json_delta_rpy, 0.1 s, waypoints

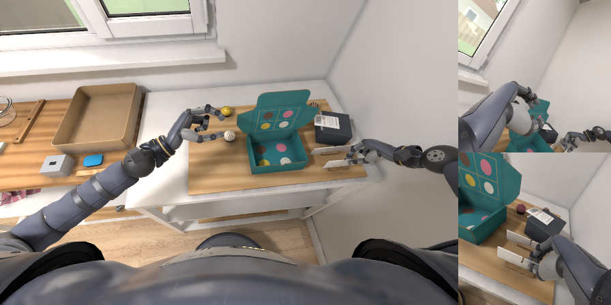R 425 -448 67, -3 34 -94, 100 10 0, 0, tips 15 40 124, 24 53 126, 7 53 125, -10 40 58, -21 40 53. L 417 23 275, 3 -99 -14, -88 4 -47, 28, tips 15 -25 125, 23 -68 126, 6 -68 125, -10 -40 66, -21 -39 60. Base. Camera 118 -1 639, 51 0 -86, -1 -100 0

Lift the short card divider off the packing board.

{"right": {"position": {"x": 0.5, "y": 11.0, "z": 36.3}, "rotation": {"roll": -0.1, "pitch": -0.1, "yaw": 0.4}, "thumb": {"thumb_x": 1.7, "thumb_y": 16.9, "thumb_z": -6.4}, "index": {"index_x": -2.1, "index_y": -9.1, "index_z": -3.7}, "middle": {"middle_x": -0.9, "middle_y": -7.1, "middle_z": -3.3}, "ring": {"ring_x": -0.1, "ring_y": 0.8, "ring_z": -1.6}, "little": {"little_x": 0.2, "little_y": 0.6, "little_z": -0.9}}, "left": {"position": {"x": -0.3, "y": 1.4, "z": -0.5}, "rotation": {"roll": -0.2, "pitch": 0.5, "yaw": 0.0}, "thumb": {"thumb_x": 0.2, "thumb_y": 0.1, "thumb_z": 0.1}, "middle": {"middle_x": 0.0, "middle_y": -0.2, "middle_z": 0.1}, "ring": {"ring_x": 0.0, "ring_y": 0.0, "ring_z": 0.2}, "little": {"little_x": 0.3, "little_y": -0.2, "little_z": 0.2}}, "base": {"forward": 0.3, "left": 0.0, "turn_left": 0.0}}
